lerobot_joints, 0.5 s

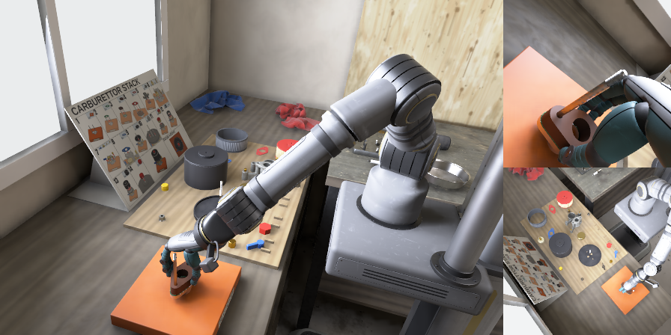R joints -73 43 -30 101 -30 24 90, 443 313 888, 0 2 -100, 99 -16 0, 39, tips 13 11 105, 21 62 106, 6 62 105. Torso joints 585. Base. Camera 209 779 1430, 21 -84 -49, -95 -29 9
{"j1.pos": -73.2, "j2.pos": 42.8, "j3.pos": -30.1, "j4.pos": 101.0, "j5.pos": -30.4, "j6.pos": 24.1, "j7.pos": 89.5, "grip.pos": 48, "thumb_x.pos": 13.2, "thumb_y.pos": 10.9, "thumb_z.pos": 104.8, "index_x.pos": 20.5, "index_y.pos": 62.1, "index_z.pos": 105.6, "middle_x.pos": 6.0, "middle_y.pos": 62.1, "middle_z.pos": 105.3, "t1.pos": 584.6, "forward.pos": 0.0, "left.pos": 0.0, "turn_left.pos": 0.0}

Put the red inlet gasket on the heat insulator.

{"j1.pos": -73.1, "j2.pos": 42.8, "j3.pos": -30.1, "j4.pos": 101.0, "j5.pos": -30.4, "j6.pos": 24.1, "j7.pos": 89.5, "grip.pos": 66, "thumb_x.pos": 13.1, "thumb_y.pos": 5.3, "thumb_z.pos": 104.8, "index_x.pos": 20.5, "index_y.pos": 71.7, "index_z.pos": 105.6, "middle_x.pos": 6.0, "middle_y.pos": 71.7, "middle_z.pos": 105.3, "t1.pos": 584.6, "forward.pos": 0.1, "left.pos": 0.1, "turn_left.pos": 0.0}
